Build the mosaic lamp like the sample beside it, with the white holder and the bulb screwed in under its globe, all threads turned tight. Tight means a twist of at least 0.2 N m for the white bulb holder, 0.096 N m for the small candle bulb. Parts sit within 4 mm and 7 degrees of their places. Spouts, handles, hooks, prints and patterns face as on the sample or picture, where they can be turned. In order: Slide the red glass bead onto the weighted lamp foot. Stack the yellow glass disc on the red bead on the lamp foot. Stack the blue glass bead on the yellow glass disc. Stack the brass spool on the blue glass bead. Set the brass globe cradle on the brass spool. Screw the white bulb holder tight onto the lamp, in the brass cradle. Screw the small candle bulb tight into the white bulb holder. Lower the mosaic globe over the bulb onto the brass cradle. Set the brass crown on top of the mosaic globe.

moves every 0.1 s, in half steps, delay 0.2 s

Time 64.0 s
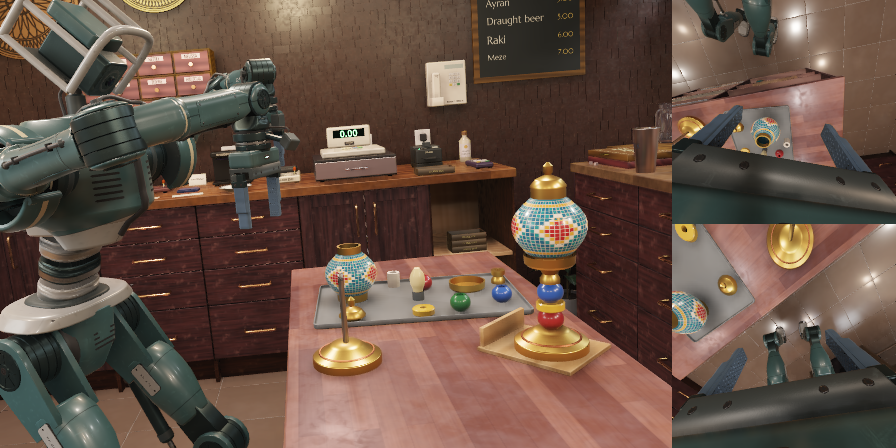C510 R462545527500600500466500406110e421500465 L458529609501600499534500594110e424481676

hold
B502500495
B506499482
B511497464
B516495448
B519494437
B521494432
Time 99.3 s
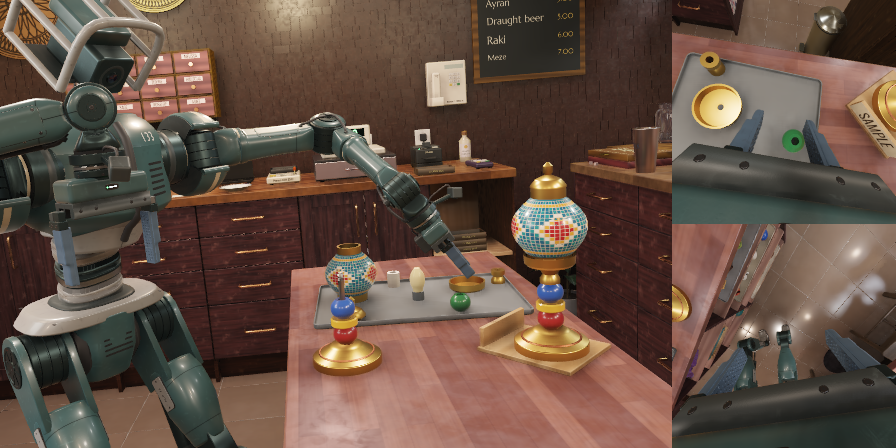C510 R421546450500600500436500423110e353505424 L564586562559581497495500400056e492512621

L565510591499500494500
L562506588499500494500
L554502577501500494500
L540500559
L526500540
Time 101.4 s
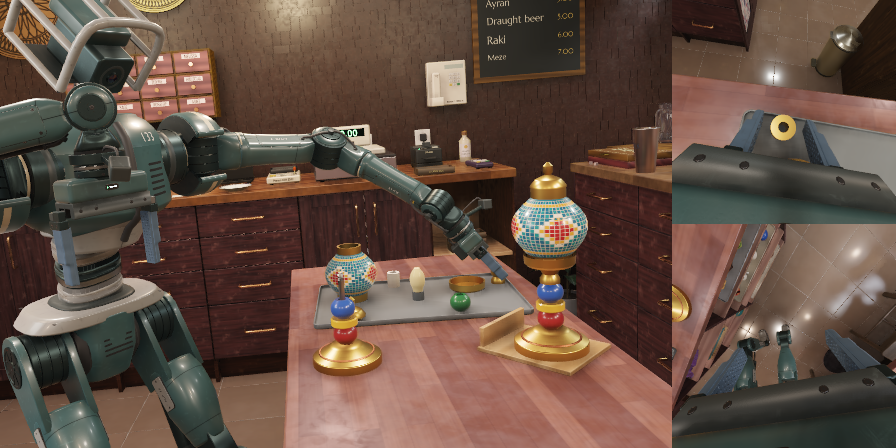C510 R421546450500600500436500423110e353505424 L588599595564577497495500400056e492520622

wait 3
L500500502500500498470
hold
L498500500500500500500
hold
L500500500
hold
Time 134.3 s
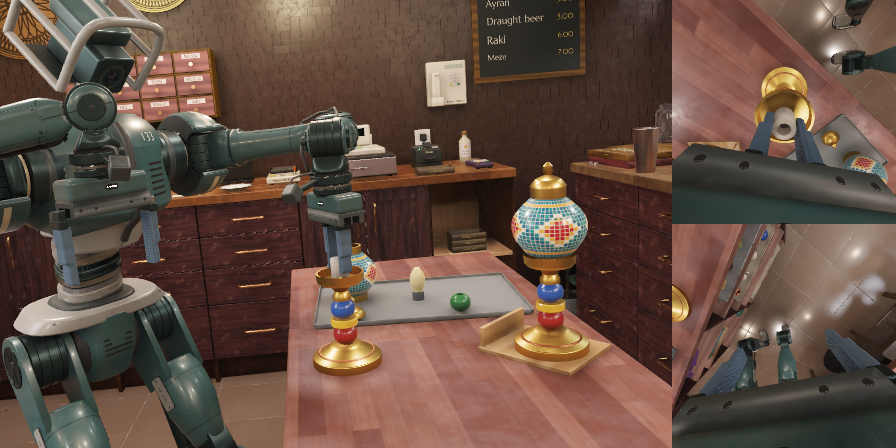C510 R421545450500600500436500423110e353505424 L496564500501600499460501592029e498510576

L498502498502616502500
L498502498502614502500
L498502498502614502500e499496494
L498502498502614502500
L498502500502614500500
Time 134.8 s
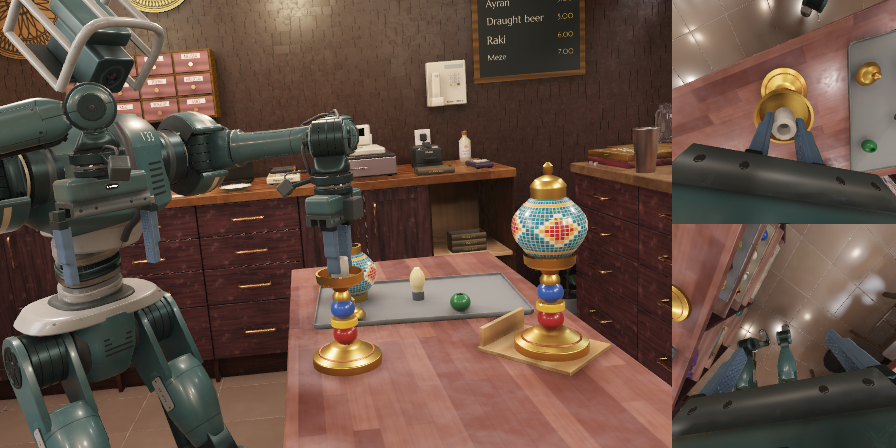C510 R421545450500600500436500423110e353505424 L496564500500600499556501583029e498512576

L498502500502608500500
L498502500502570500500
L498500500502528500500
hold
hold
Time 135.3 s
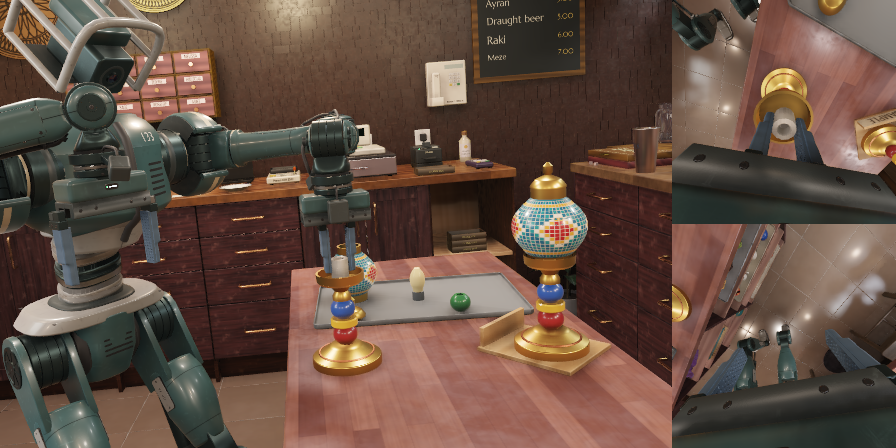C510 R421545450500600500436500423110e353505424 L496564500500600499599500516029e498512576

L498500500502500500513
hold
hold
hold
L502500500500492500500
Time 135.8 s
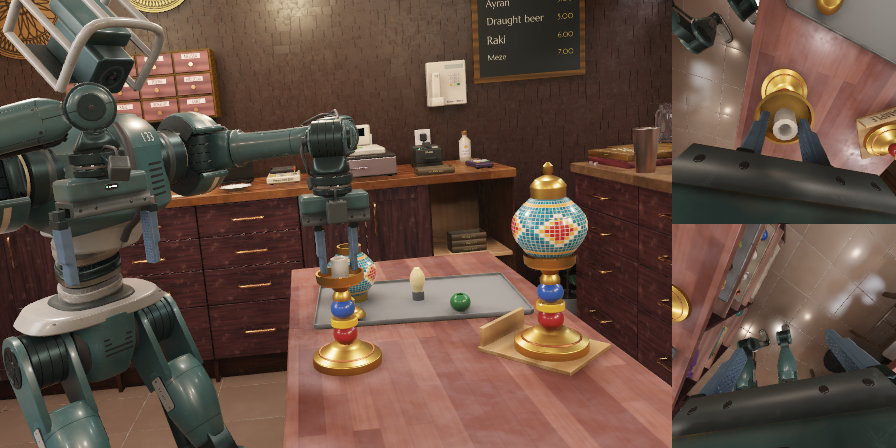C510 R421545450500600500436500423110e353505424 L496564500500600500599500515042e498512575

L500500500500454500500
L500500500500412498500
L500500500500390498500
L500500500500386498500
L500500500500384500500e500494498
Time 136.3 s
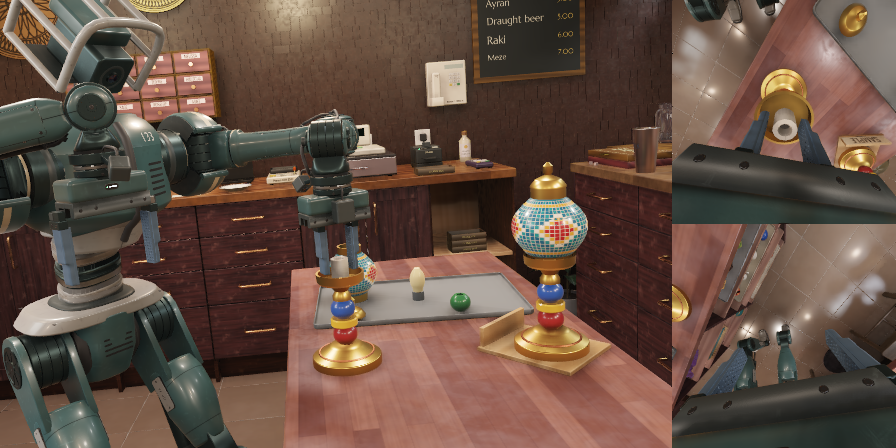C510 R421545450500600500436500423110e353505424 L496564500500600500584500553042e498512575

L500500500500384500500
L500500500500384498500
L500500500500386498500
L500500500500386498500
L502500500500386498500
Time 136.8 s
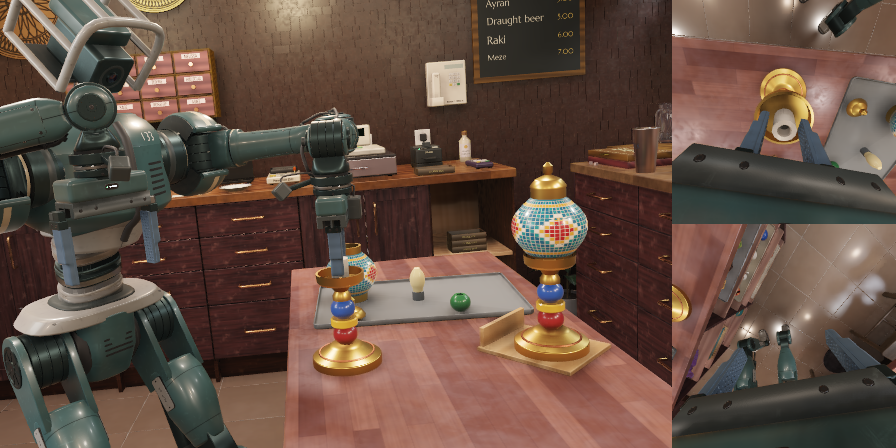C510 R421545450500600500436500423110e353505424 L496564500500600500498500600042e498511575

L500500500500386498500e500494500
L500500500500384498500
L500500500498384498500
L500502500498386500500
L500500500500386500500e498492502
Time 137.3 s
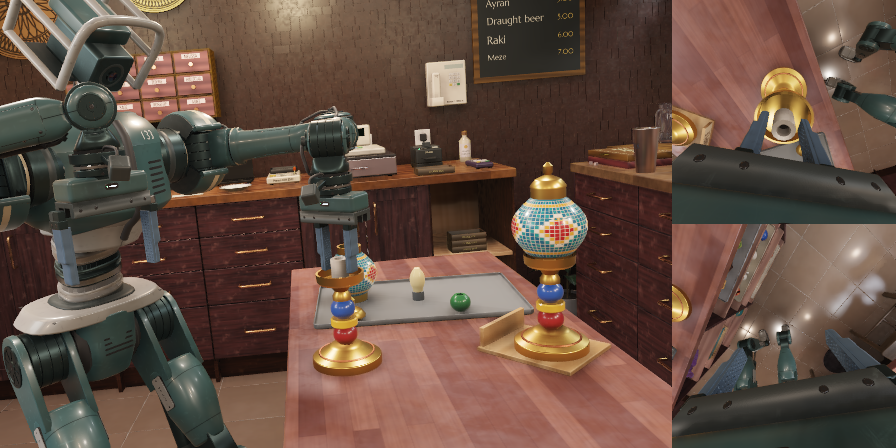C510 R421545450500600500436500423110e353505424 L496564500500600500413500549042e498510575

L500500500500386500500
L500498500500384498500
L500498500500384498500
L500500502500386498500
L500500500500386500500
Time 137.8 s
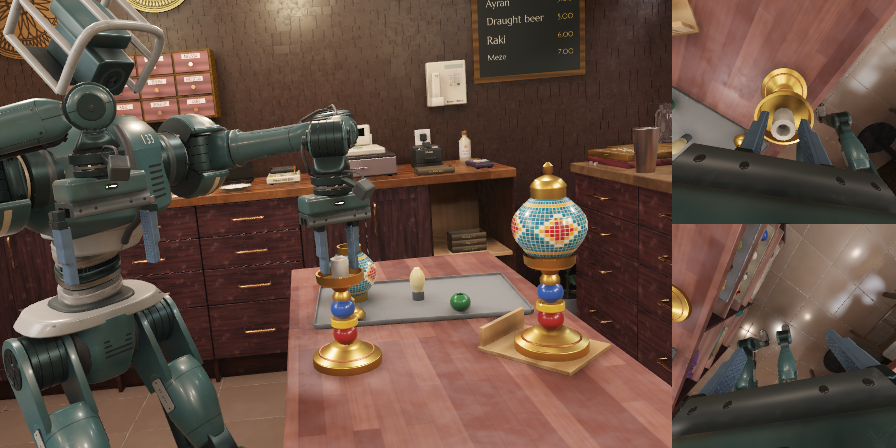C510 R421545450500600500436500423110e353506424 L496564500500600500413500451042e498509576

L500500500500384500500
L500500500500384500500
L500500500500386498500
L500500500500386498500e500490498
L500500500500386500500
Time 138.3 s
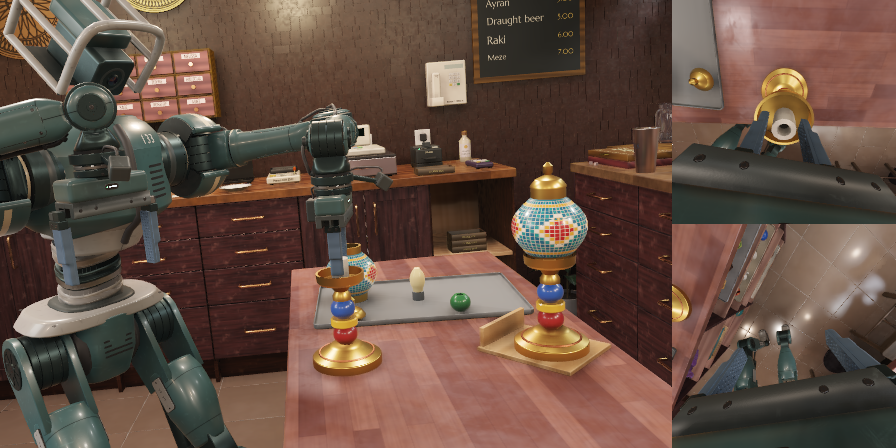C510 R421545450500600500436500423110e353506424 L496564500500600500497500400042e498509576

L500500500500386500500
L500502500500384500500
L500500500500392498500
L500500500500430498500
L500500500500472500500
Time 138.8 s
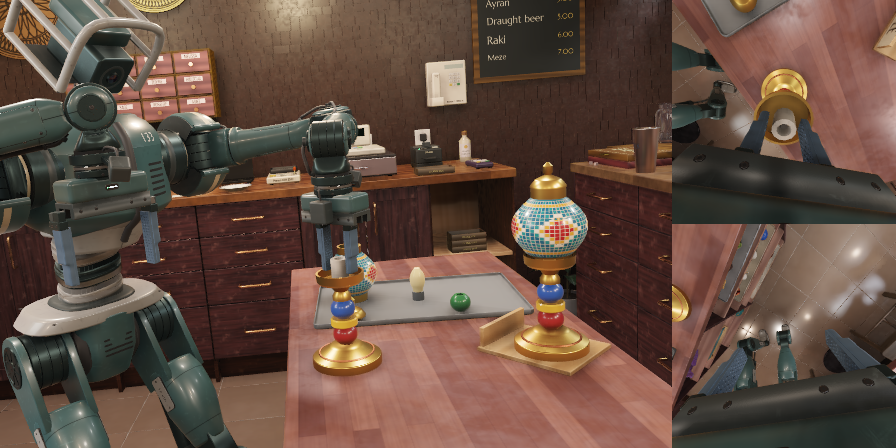C510 R421546450500600500436500423110e353505424 L496564500500600500584500445042e498507576

hold
L500500500
L500500500500500500477
hold
hold
hold
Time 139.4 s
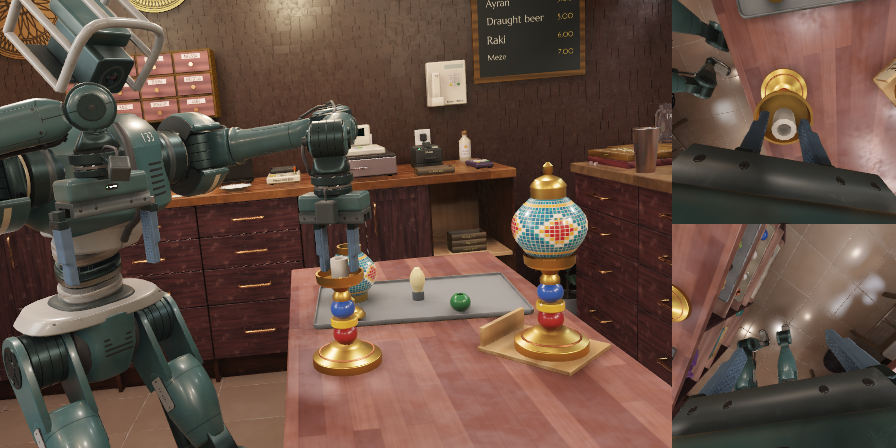C510 R421545450500600500436500423110e353505424 L496564500500600500593500464042e498507576

hold
hold
L500500500500508500500
L500500500500546500500
L500500500500588500500
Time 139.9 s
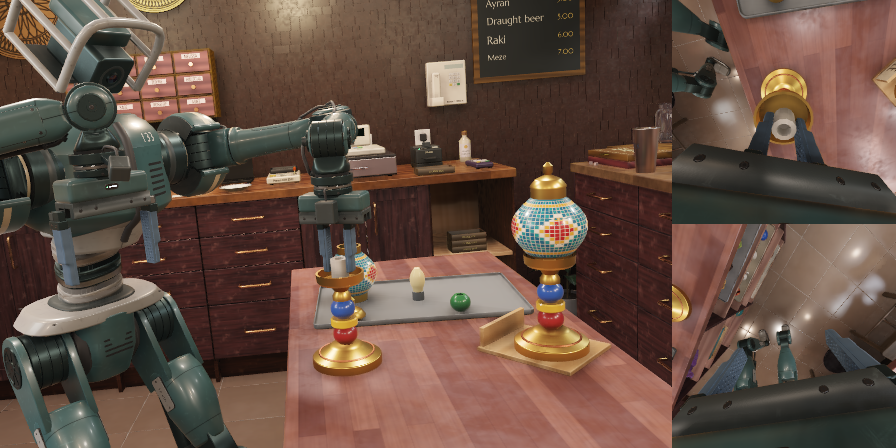C510 R421545450500600500436500423110e353505424 L496564500500600500593500464029e498507576

L500500500500610502500e500498498
L500500500502616502500
L500500500502616502500
L500500500502614502500
L500500500502614502500
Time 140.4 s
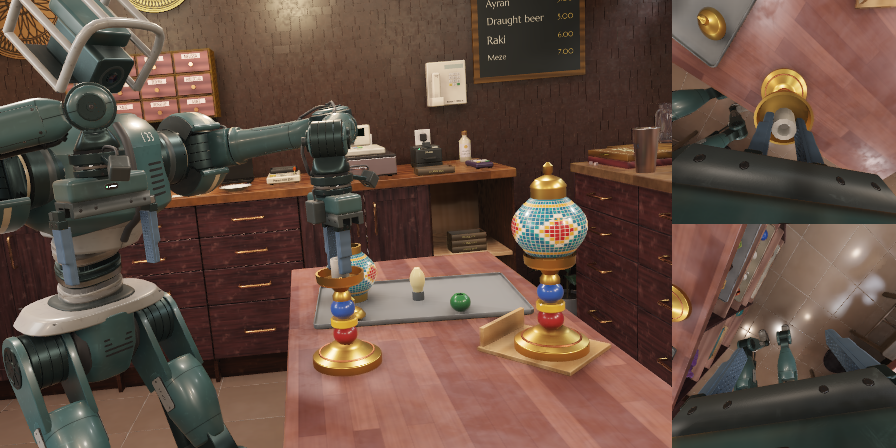C510 R421545450500600500436500423110e353505424 L496564500500600499537499407029e498507576

L500500500502616502500
L500500500502616502500
L500500500502614502500
L500500500502616502500
L500500500502616502500
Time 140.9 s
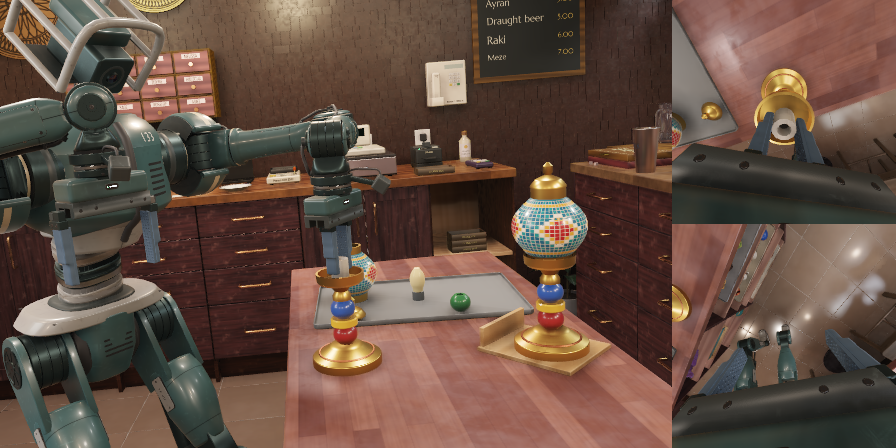C510 R421545450500600500436500423110e353505424 L496564500500600499440499420029e498509576

L500500500502614502500e499496494
L500500500502616502500
L500500500502616500500
L500500500502614502500
L500500500502614502500
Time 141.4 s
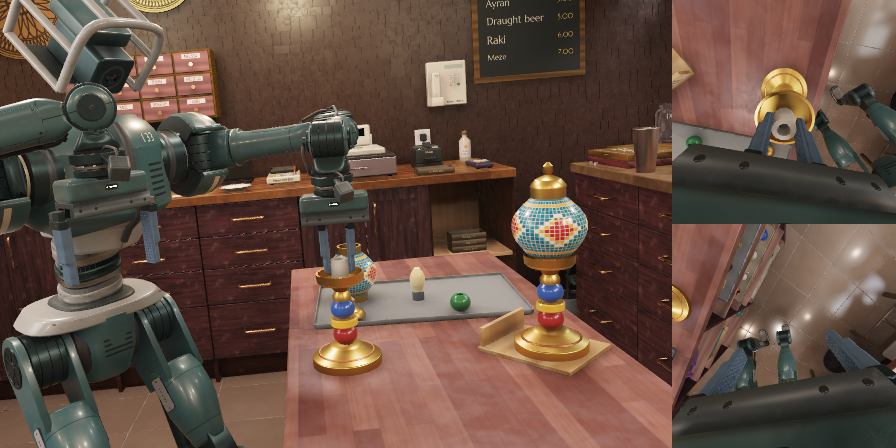C510 R421546450500600500436500423110e353505424 L496564500500600499401500511029e498510576

L500500500502616502500
L500500500500616502500
L500500500502616502500
L500500500502614502500
L500500500502614502500e499496496
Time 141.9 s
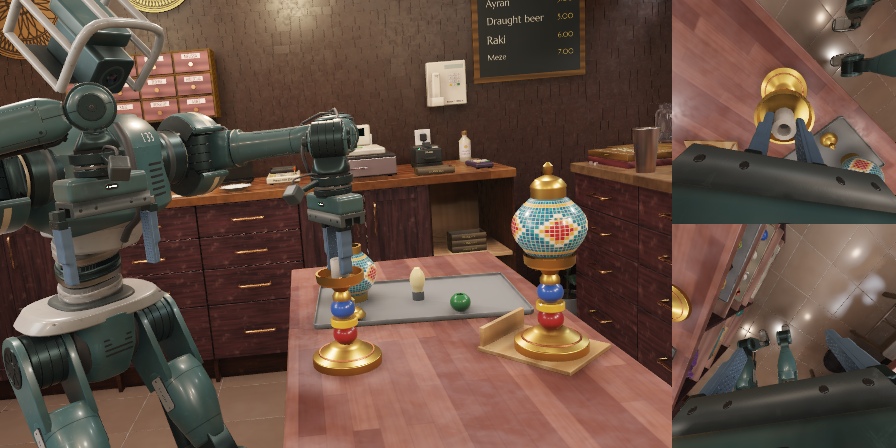C510 R421545450500600500436500423110e353505424 L496564500500600499458501591029e498511576

L500500500502614502500
L500500500502616502500
L500500500502616502500
L500500500504614501500
L500500500504614501500
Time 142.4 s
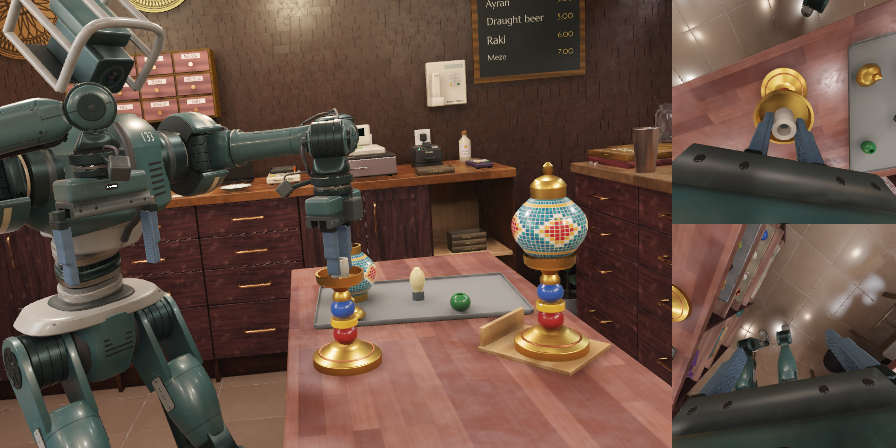C510 R421545450500600500436500423110e353505424 L496565500500600499556501583029e498511576

L500500500502608502500
L500500500502570500500
L500500500502528500500
hold
hold
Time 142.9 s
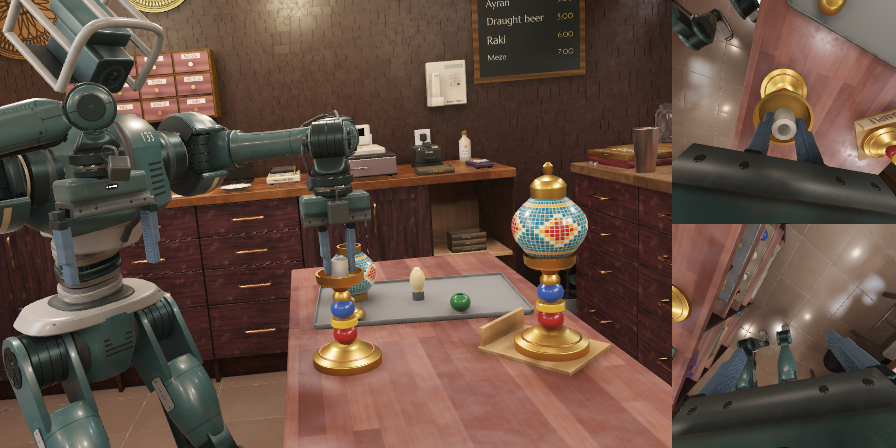C510 R421545450500600500436500423110e353505424 L496565500500600499599500516029e498512576

L500500500502498500512
hold
hold
hold
L500500500500494500500
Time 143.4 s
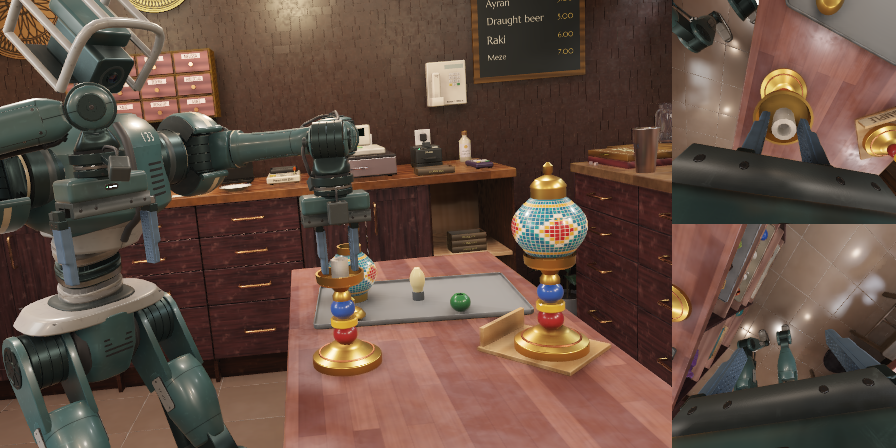C510 R421545450500600500436500423110e353505424 L496565500500600500599500516039e498512575

L500500500500456500500
L500500500500412498500e500494500
L500500500500388498500
L500500500500386498500
L500502502500386500500
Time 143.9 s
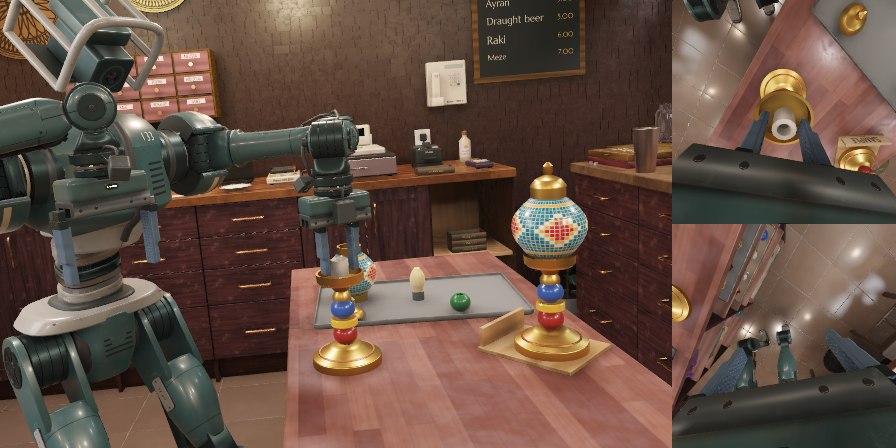C510 R421545450500600500436500423110e353505424 L496565500500600500584500554041e498512575

L500500500500386500500
L500500500500384498500e500494500
L500500500500384498500
L500500500500384498500
L500500500500384500500
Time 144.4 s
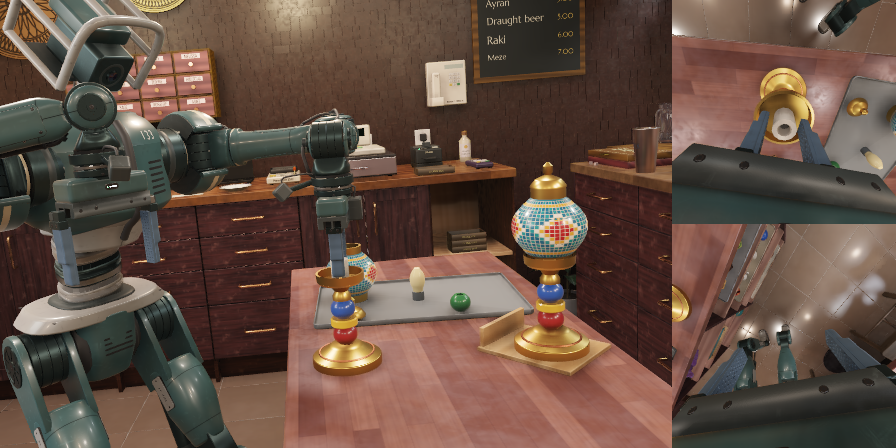C510 R421545450500600500436500423110e353505424 L496565500500600500498500600041e498512575

L500500500500384498500e499492504
L500500500500386498500
L500498500500386498500
L500496500498384498500
L500500500500384498500
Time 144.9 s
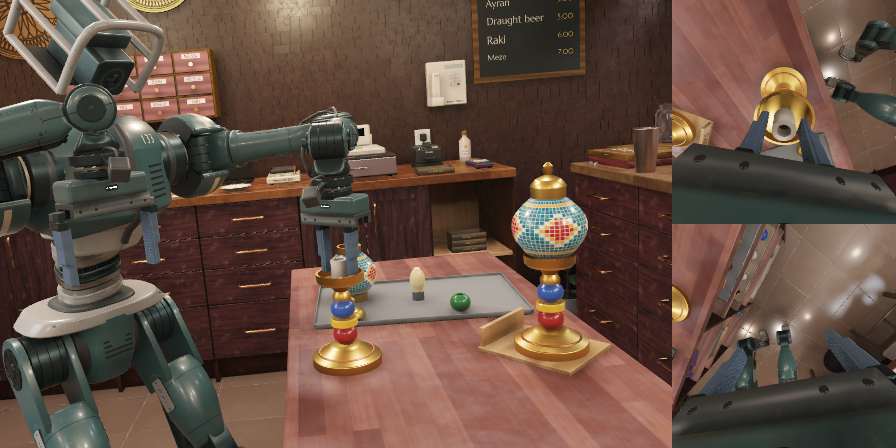C510 R421546450500600500436500423110e353506424 L496565500500600500419500558041e498510575

L500502500500384498500
L500500500500386500500
L500500500500386498500
L500500500500384498500e500492498
L500500500500384498500
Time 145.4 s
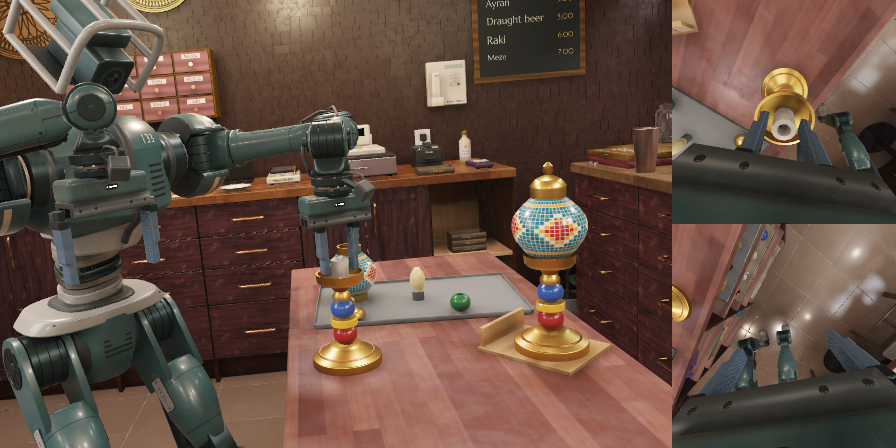C510 R421545450500600500436500423110e353506424 L496565500500600500413500451041e498510575

L500500500500386500500
L500502500500386500500
L500500500500384498500
L500500500500384498500
L500500500500386498500e500492498
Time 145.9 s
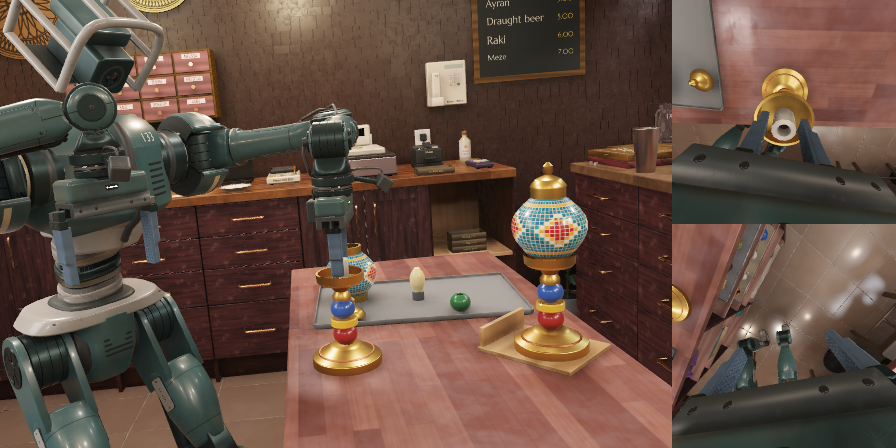C510 R421546450500600500436500423110e353505424 L496565500500600500497500400041e498509575

L500500500500386500500
L500500500500384500500
L500500500500392498500
L500500500500432498500
L500500500500474500500
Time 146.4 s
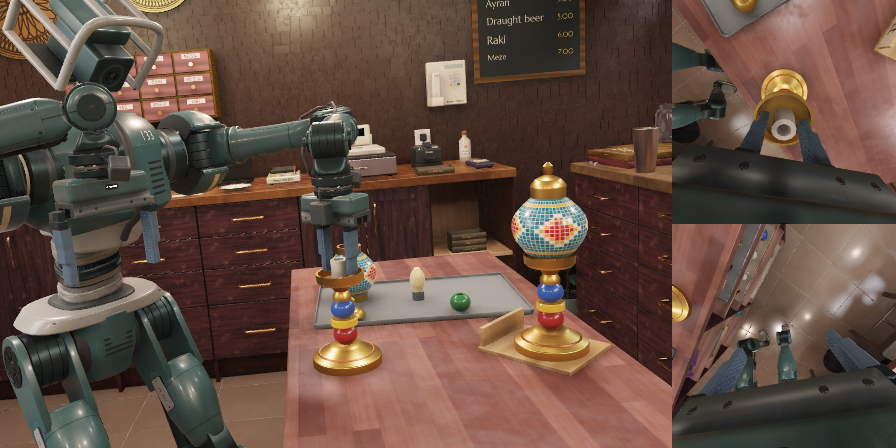C510 R421546450500600500436500423110e353505424 L496565500500600500584500446041e498508575

L500500500
hold
L500500500500500500477
hold
L500500500
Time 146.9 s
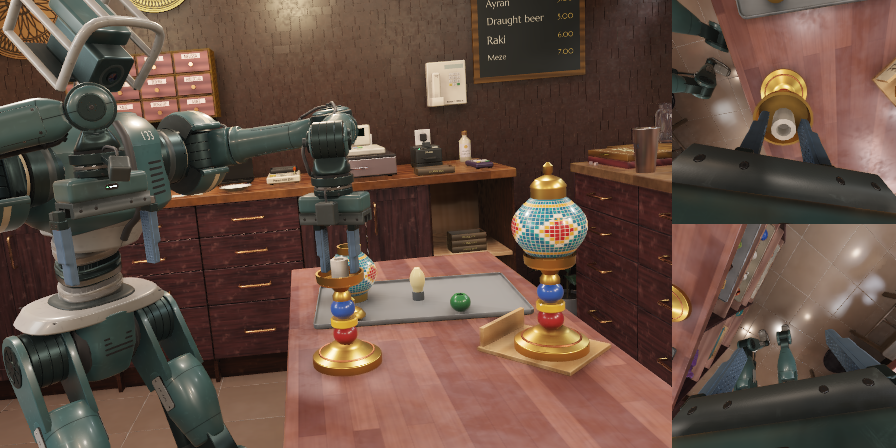C510 R421546450500600500436500423110e353505424 L496565500500600500593500464041e498507575

hold
L500500500500508500500
L500500500500546500500
L500500500500588500500
L500500500500610502500
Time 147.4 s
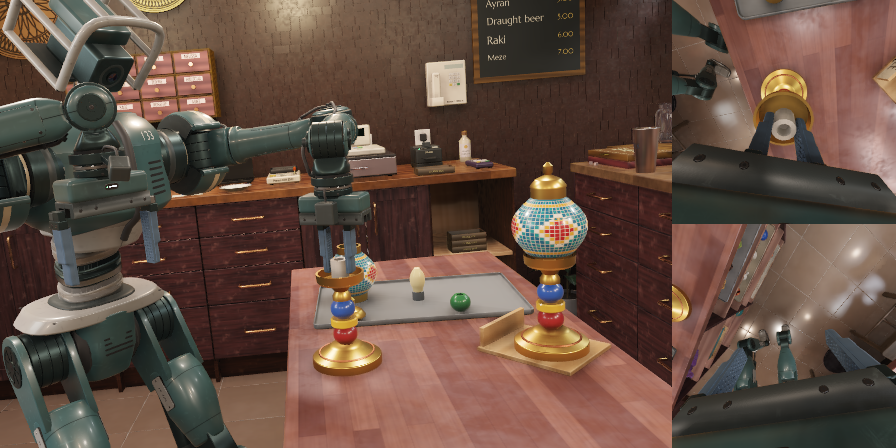C510 R421545450500600500436500423110e353505424 L496565500500600500591500460029e498508575

L500500500500614502500e500500498
L500500500500614502500
L500500500500614502500
L500500500500614502500
L500500500502616502500
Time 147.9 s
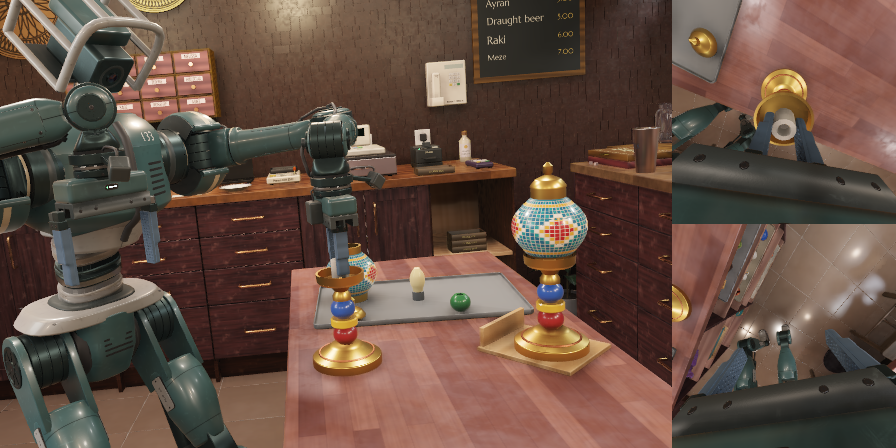C510 R421546450500600500436500423110e353505424 L496565500501600499518499402029e498508576

L500500500502616502500
L500500500502616502500
L500500500502614502500
L500500500502616502500e499498496
L500500500502616502500
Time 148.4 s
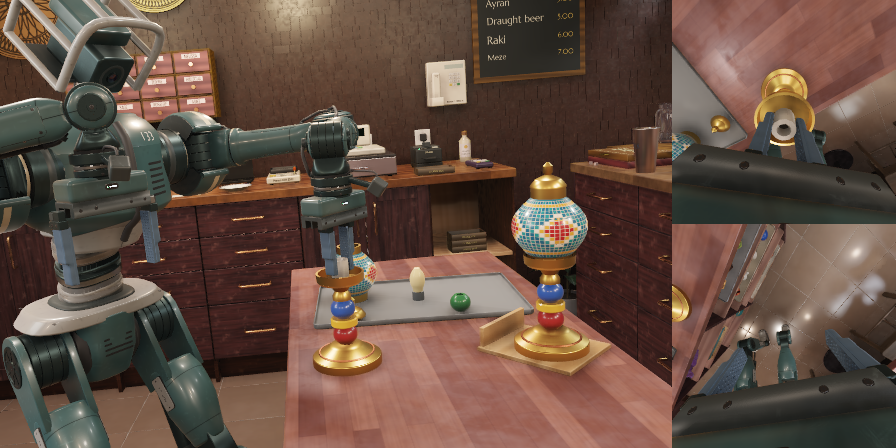C510 R421545450500600500436500423110e353505424 L496565500500600499425500434029e498510576

L500500500502616502500
L500500500500614502500
L500500500500616502500
L500500500500614502500
L500500500502616502500
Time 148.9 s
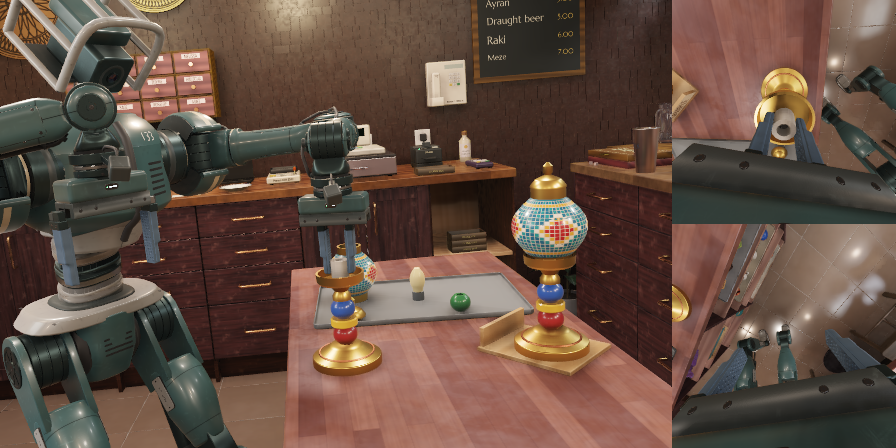C510 R421545450500600500436500423110e353505424 L496565500500600500402500520029e498510576

L500500500502614502500
L500500500502616502500e499498496
L500500500503616504500
L500500500503614504500
L500500500502614502500
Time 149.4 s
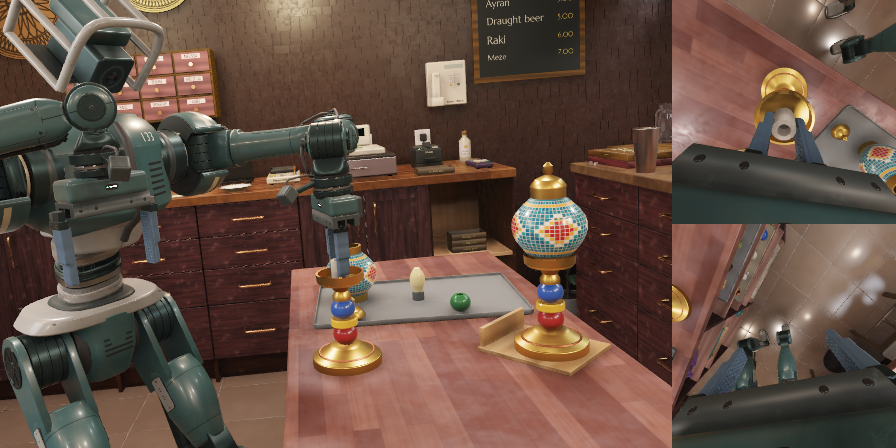C510 R421546450500600500436500423110e353505424 L496565500501600499477501597029e498511576

L500500500502616500500
L500500500502616500500
L500500500502616500500
L500500500502614500500e499494496
L500500500502608500500
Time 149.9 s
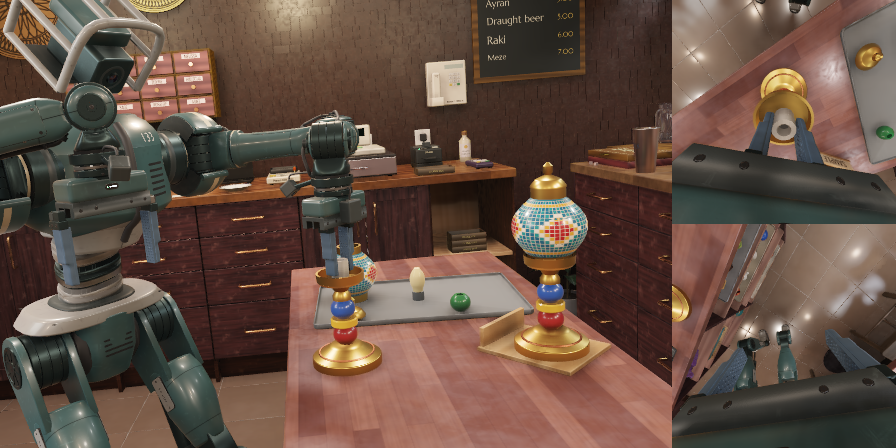C510 R421545450500600500436500423110e353505424 L496565500500600499571501570029e498512576

L500500500502570500500
hold
L500500500502504500500
hold
L500500500502500500512
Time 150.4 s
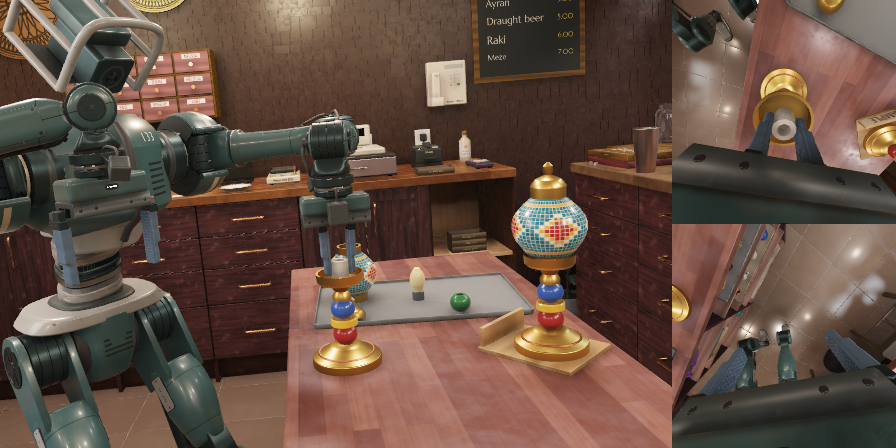C510 R421546450500600500436500423110e353505424 L496565500500600499599500516029e498512576

hold
hold
hold
L500500500500492500500
L500500500500456500500
L500500500500416500500
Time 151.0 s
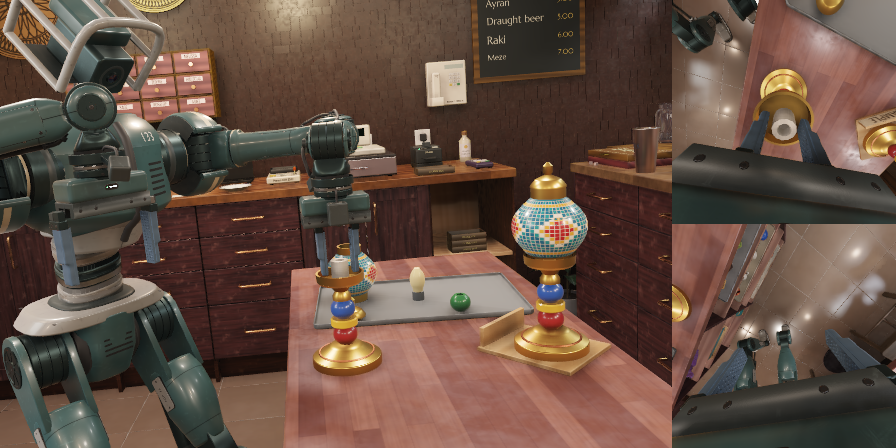C510 R421546450500600500436500423110e353505424 L496565500500600500599500516041e498512575

L500500500500394498500
L500500500500390498500
L500500500500390500500
L500500500500390500500
L500500500500390500500e500494498
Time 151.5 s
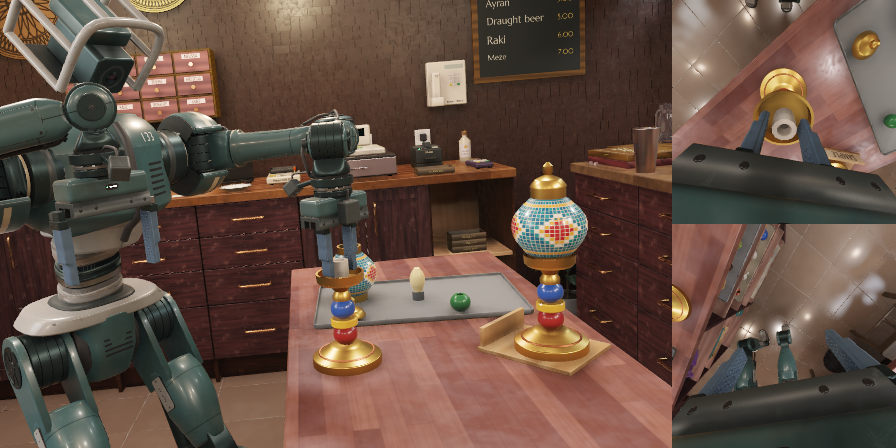C510 R421545450500600500436500423110e353505424 L496565500500600500566500575041e498512575

L500500500500390498500
L500500500500390498500
L500500500500390498500
L500500500500388500500
L500500500500390498500
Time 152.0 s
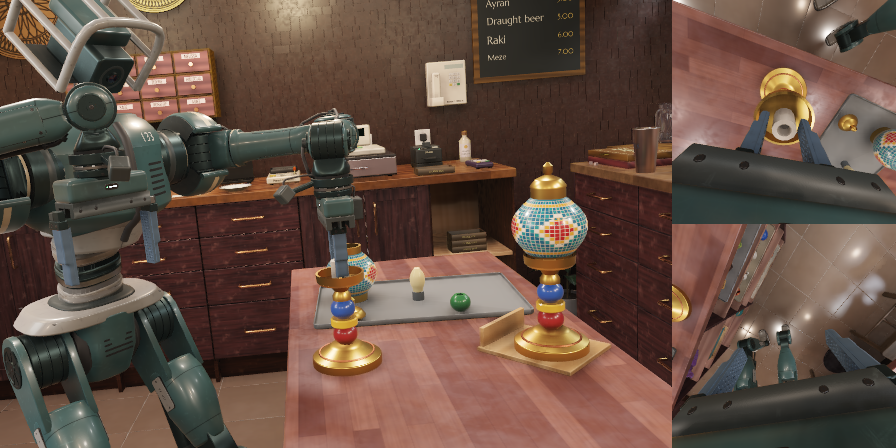C510 R421545450500600500436500423110e353505424 L496565500500600500474500597041e498511575

L500500500500390498500e500494498
L500500500500390498500
L500500500500388500500
L500500500500396500500
L500500500500434500500
